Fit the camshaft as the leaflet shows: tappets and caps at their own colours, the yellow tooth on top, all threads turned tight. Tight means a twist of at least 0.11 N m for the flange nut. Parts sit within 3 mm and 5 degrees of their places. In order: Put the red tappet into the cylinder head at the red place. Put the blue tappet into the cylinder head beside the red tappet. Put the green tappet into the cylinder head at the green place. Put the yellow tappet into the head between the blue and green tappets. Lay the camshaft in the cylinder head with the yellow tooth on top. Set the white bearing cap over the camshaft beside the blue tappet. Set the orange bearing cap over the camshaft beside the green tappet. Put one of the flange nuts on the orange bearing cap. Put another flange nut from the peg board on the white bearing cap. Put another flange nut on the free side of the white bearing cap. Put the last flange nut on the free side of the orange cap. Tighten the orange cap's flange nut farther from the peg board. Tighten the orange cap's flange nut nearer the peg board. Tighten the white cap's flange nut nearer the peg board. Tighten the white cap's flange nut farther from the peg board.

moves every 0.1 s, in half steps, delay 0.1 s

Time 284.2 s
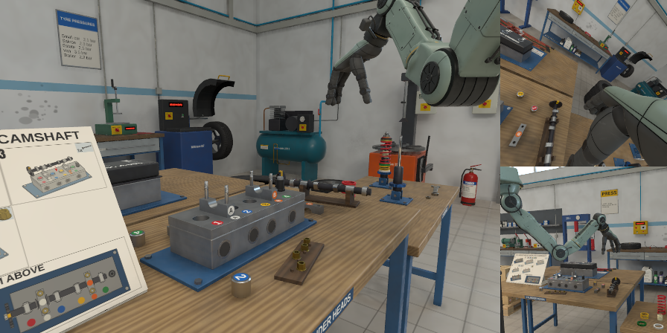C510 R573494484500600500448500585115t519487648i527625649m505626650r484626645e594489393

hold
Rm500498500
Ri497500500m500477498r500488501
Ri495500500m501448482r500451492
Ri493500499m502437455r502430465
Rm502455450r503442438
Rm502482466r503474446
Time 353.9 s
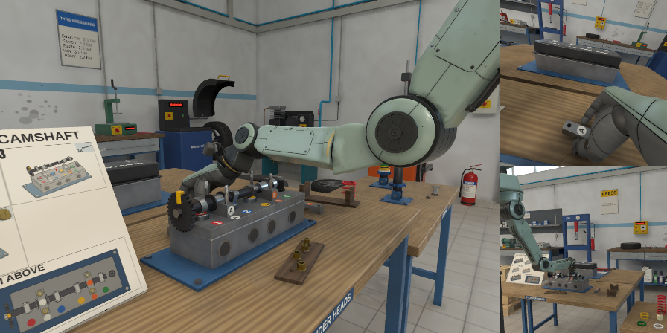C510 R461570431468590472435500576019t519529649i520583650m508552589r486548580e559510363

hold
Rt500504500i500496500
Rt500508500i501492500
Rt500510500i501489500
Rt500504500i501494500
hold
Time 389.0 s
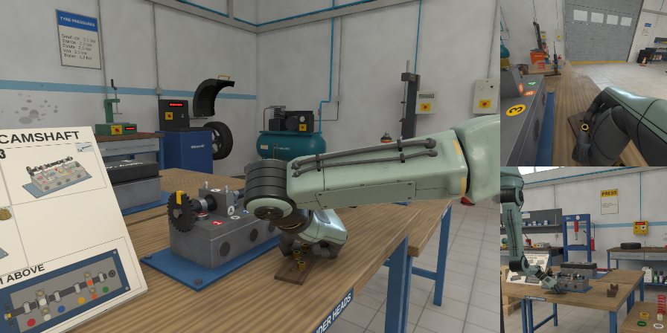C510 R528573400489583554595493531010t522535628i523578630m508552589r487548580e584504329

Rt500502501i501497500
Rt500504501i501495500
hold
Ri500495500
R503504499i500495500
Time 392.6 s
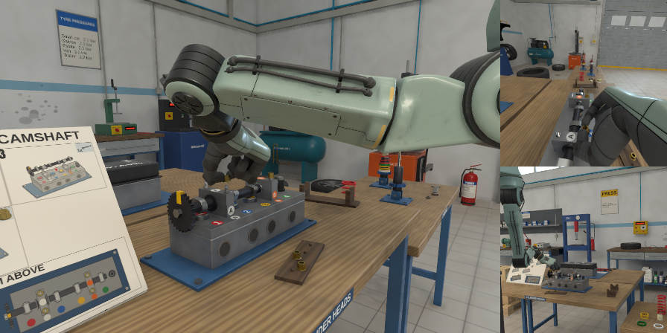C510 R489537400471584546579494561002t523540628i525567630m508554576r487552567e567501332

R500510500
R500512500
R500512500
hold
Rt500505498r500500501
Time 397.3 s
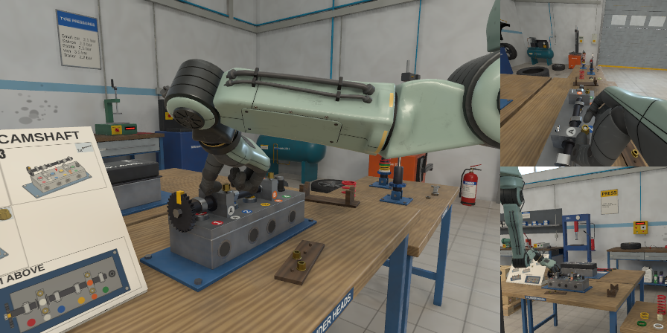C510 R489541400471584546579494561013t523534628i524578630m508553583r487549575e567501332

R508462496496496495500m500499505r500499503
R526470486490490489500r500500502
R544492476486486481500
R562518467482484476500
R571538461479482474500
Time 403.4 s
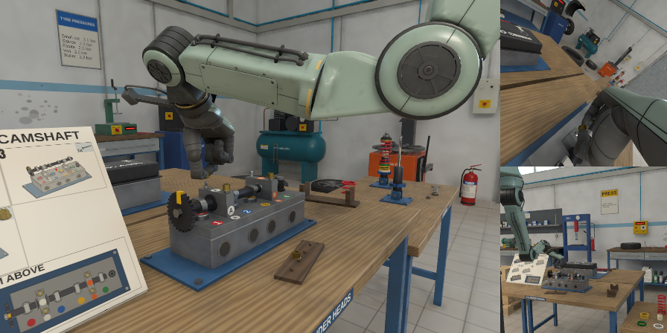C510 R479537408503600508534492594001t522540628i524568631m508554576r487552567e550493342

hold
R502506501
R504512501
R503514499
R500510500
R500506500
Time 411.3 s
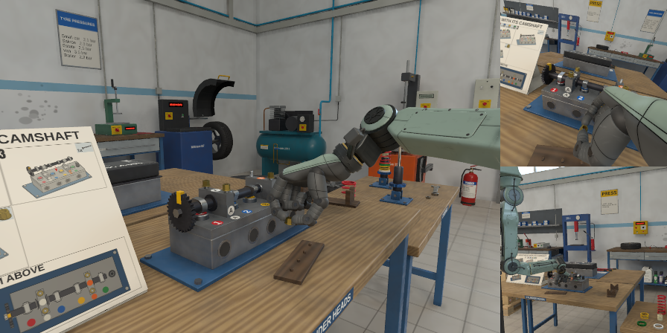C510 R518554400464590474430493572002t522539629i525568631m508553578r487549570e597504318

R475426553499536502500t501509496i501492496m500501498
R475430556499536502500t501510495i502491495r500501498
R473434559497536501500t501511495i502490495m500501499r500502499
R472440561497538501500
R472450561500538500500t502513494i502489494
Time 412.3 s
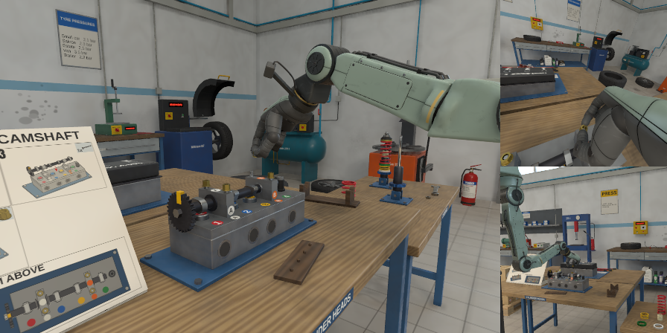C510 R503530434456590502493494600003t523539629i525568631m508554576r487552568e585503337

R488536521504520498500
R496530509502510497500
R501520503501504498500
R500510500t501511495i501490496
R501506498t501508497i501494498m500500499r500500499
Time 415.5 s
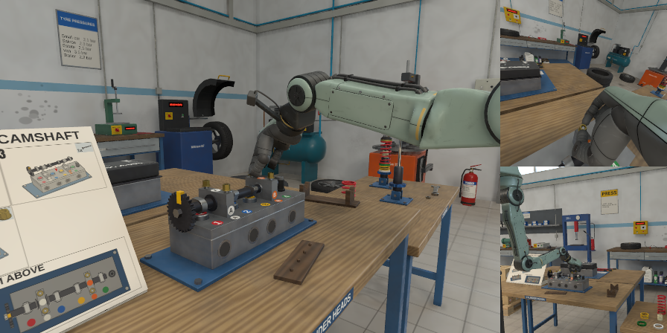C510 R502542437458591508503493600008t523536628i524573631m508553576r487551568e584503337

Rt499499501i500503500m500499510r500497509
R500494500t499502501m500500507r500499507
R500476500500498500500t500503500m500500506r500500505
R500456500501494498500m500500504r500500503
R499448502505482496500t500502500
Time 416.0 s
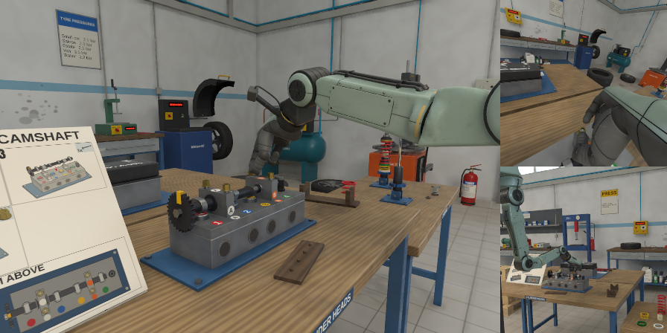C510 R502537437458591507501492600009t522536629i524576631m508552588r487549578e584503337

R499448502506472494500r500500501
R500456500505466492500
R499462502507464490500
R496470502508466488500
R497478501506466487500
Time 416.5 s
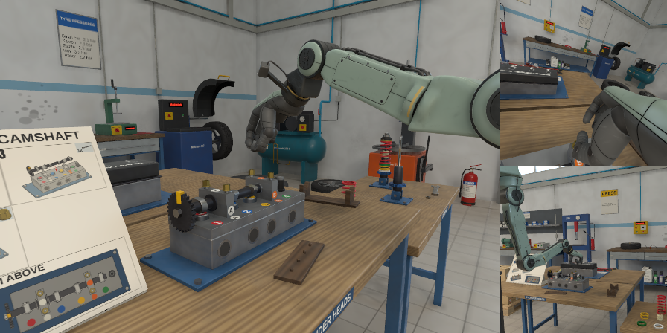C510 R502525437465594501469487594008t522537629i524576631m508552589r487549579e582502342

R497484501506466487500
R499486502506466487500
R499492502506466487500
R497496501506466487500
R497502501504466486500
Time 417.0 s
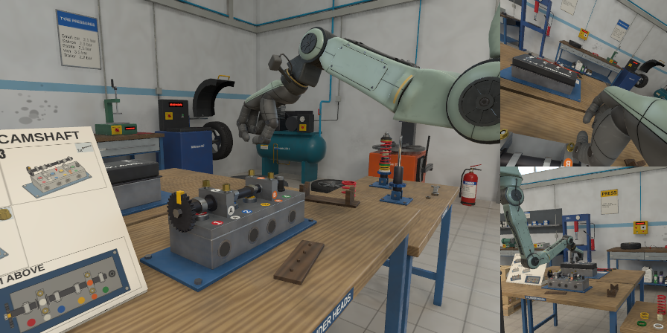C510 R502522437477597498439488578008t522537629i524576631m508552589r487549579e579500349

R497502501504466486500
R497508501506466487500
R497510501506466487500
R498514499505466489500
R498516499505466489500
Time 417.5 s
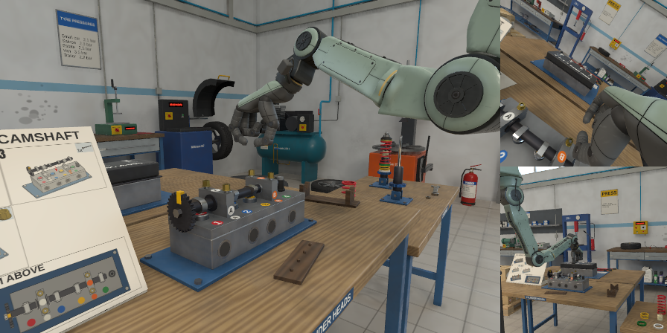C510 R501525437491600498415493553008t522537629i524576631m508552589r487549579e576498356

R497522501505466489500
R497528501504466491500
R500534500503472492500
R500532500502478494500
R498526499
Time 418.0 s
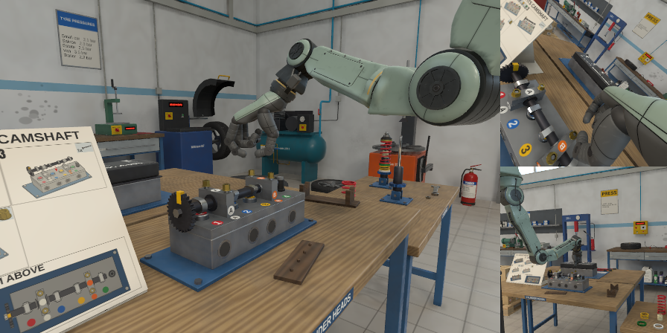C510 R502533437500600500404500526008t522537629i524576631m508552589r487549579e573495361

R500516500
R501510498502500501500
hold
R500500500500500500500
hold
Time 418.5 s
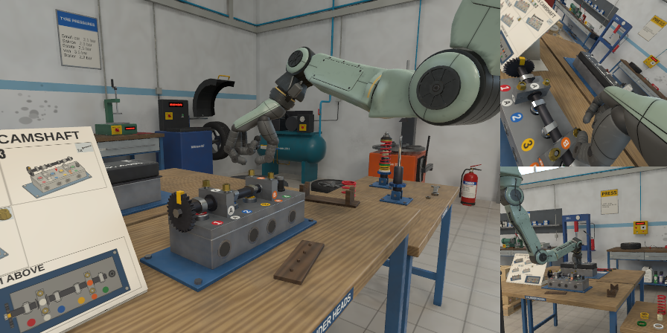C510 R502535437500600500403500525008t522537629i524576631m508552589r487549579e574496361

hold
hold
R500506500500484500500
R500514500500468500500
R499518502500464500500
R499522502500464500500
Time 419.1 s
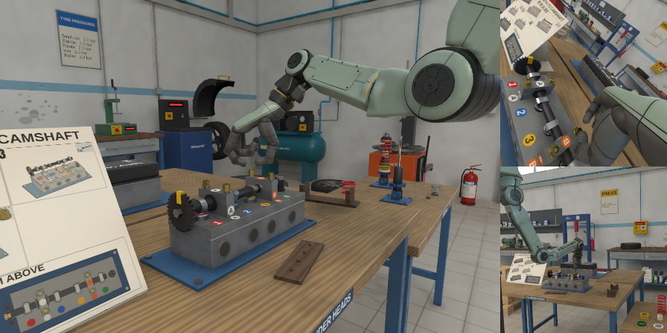C510 R501537437500600500400500510008t522537629i524576631m508552589r487549579e572494365

R498520499500464500500
R498514499500468500500
R500506500500480500500
hold
hold
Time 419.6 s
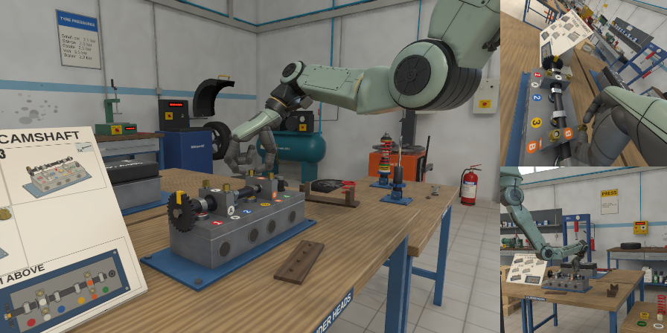C510 R501541437500600500401500483008t522537629i524576631m508552589r487549579e570490371

hold
R502500487
R505502477
R513502484
R519500500
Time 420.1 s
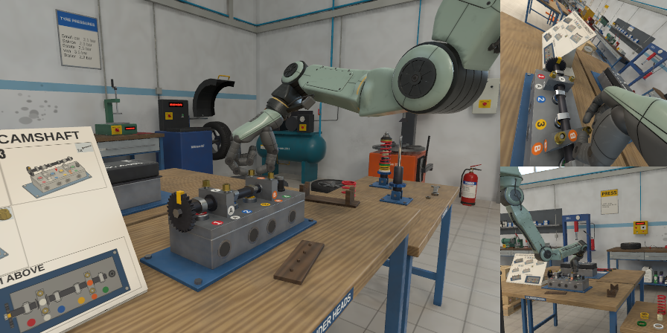C510 R503542434500600501401500483008t522537629i524576631m508552589r487549579e571492368

R511500527
R495500544
R476500537i499499500
R466502509i500497499
R479500474
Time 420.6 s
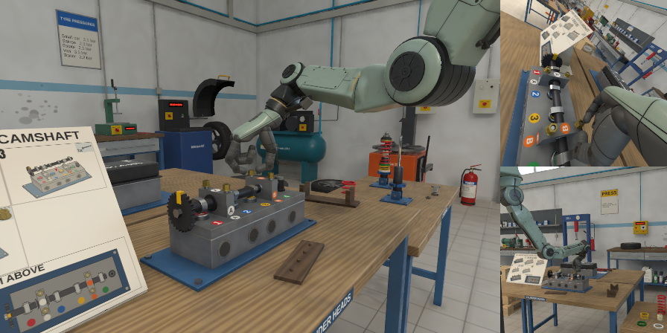C510 R499542440500600500401500483008t522537629i524576631m508552589r487549579e568489374

R501498455
R523498465
R533500490t504504498
R521502526
R499502545t500500499
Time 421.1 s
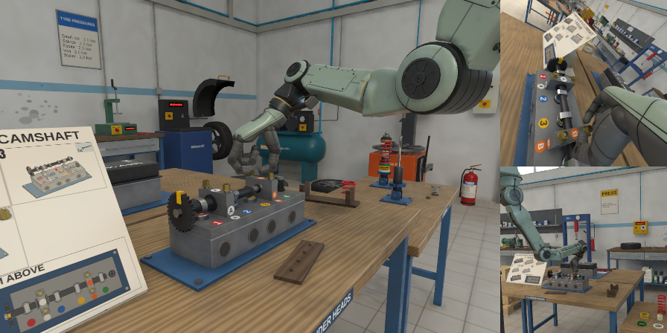C510 R504542436499600500401499483008t523537628i524576631m508552589r487549579e572491370

R476500537t499500500i499499500
R466502509
R480500472
R502498453
R523500465
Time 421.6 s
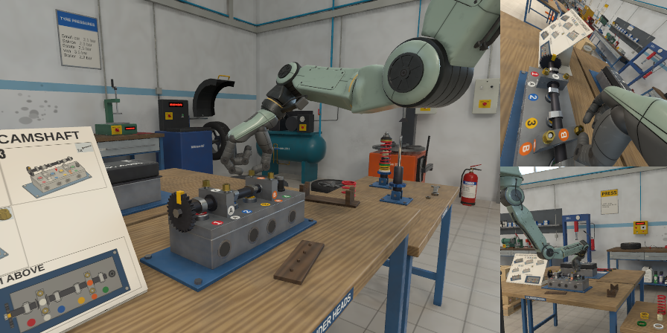C510 R500542436500600500401500484010t519535630i523576631m508552589r487549579e570491370

R533500490t504503499
R520500525
R498502544t501500500
R477502535t499500500i500499500
R467502507
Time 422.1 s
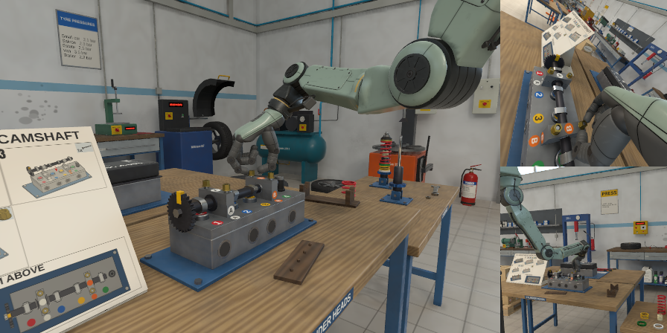C510 R501542440500600500401500483008t523537629i523576631m508552589r487549579e569489373

R479498474
R501496455
R523500465t503502499
R533502490t504503498
R521502526
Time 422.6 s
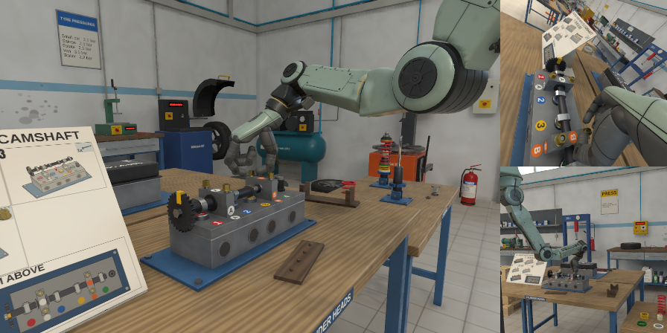C510 R503542434500600501401500483008t522537629i523576631m508552589r487549579e572492368

R499502545
R477500535
R465500506t499500500
R478498471
R502498453
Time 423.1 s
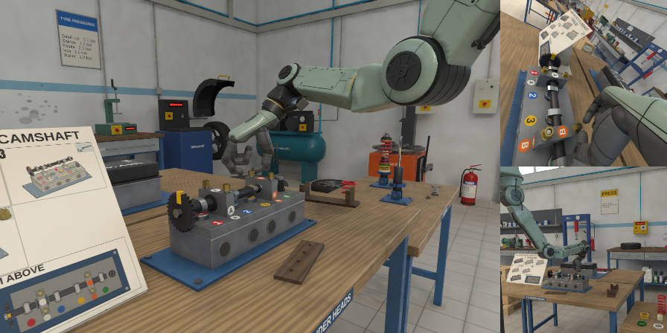C510 R499542439500600500401500484010t519535629i523576631m508552589r487549579e569489372

R526500464t503502500
R534502491t505503499
R521502526t502502500
R498502544
R476500537t499500500
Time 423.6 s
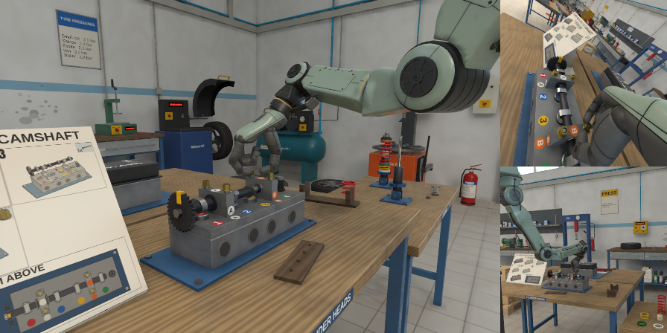C510 R503542438499600500401499483008t523538629i523577631m508552589r487549579e571490372

R466502509i500498499
R478500471
R502498453
R523500465
R533500490t504504498
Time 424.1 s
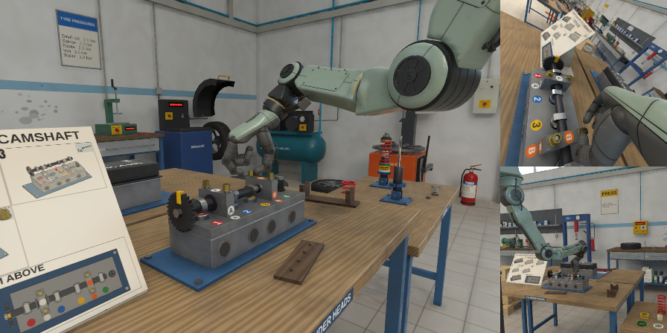C510 R501542434500600500401500483009t521536629i524575630m508552589r487549579e571492369

R521500526t502502499
R499502545t501500500
R476502537i500499500
R467502507t499499500
R480498472
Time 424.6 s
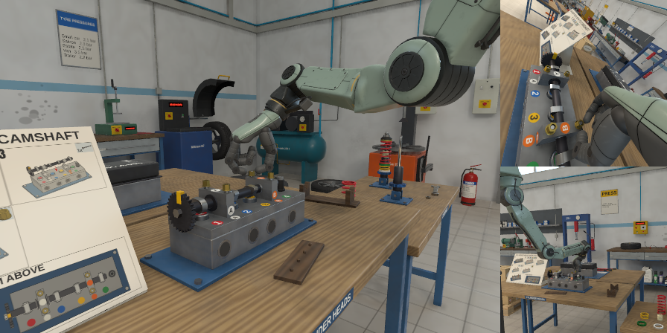C510 R499542440500600500401500483008t523537629i524576630m508552589r487549579e568488374

R502496453
R523500465
R532502492t504503499
R521502526
R499502545t501501500
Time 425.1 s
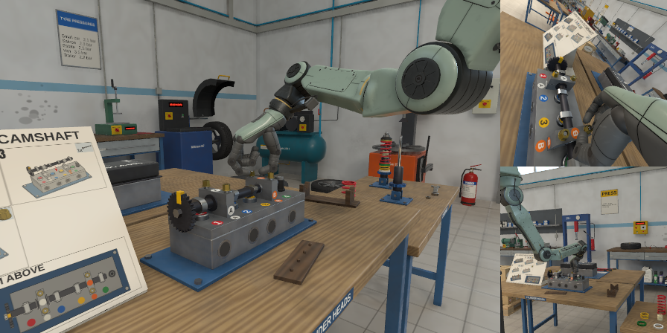C510 R504542436499600500401499483008t523537629i524577630m508552589r487549579e572491370

R477500535t499500500
R465502506t499500500
R477500473
R501496455
R523500465
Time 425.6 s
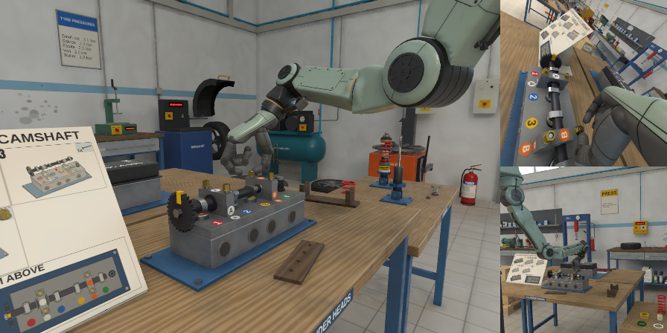C510 R500542436500600500401500484011t519534630i524576630m508552589r487549579e570491370

R533502490t504504498
R521500526
R499502545t500501500
R477500535t499500500
R465502506
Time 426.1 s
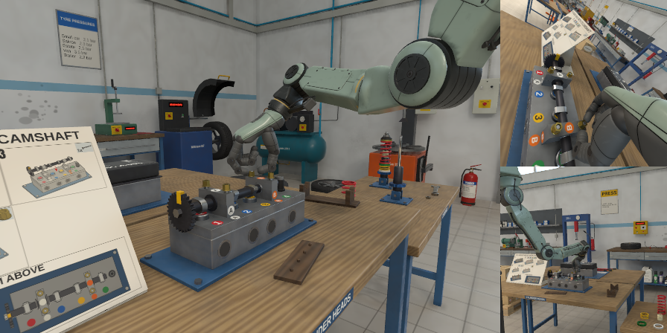C510 R501542440500600500401500483007t522538629i524576630m508552589r487549579e569489374

R478500471
R502498453
R523500465t503502499
R533500490t504503498
R521500526
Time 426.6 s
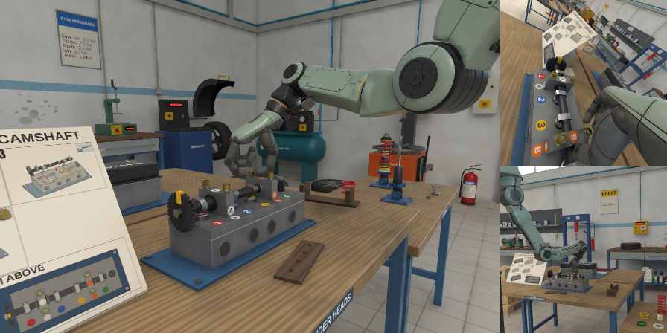C510 R503542434500600501401500483008t522537629i524576630m508552589r487549579e572492368

R499502545t500501500
R476500537t499500500
R465502510
R474500495
hold
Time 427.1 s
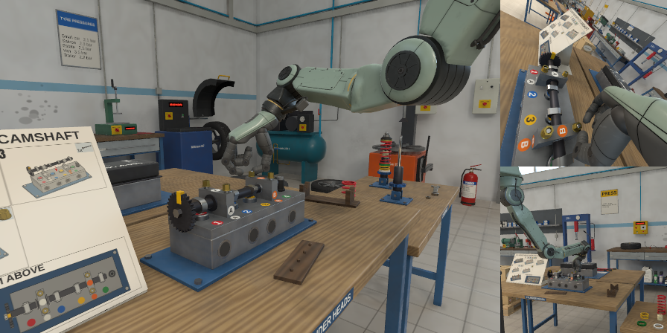C510 R498543440500600500401500483008t522537628i524576630m508552589r487549579e568488374

R499498497
hold
R501500498
R504500476t501500500
R510500456
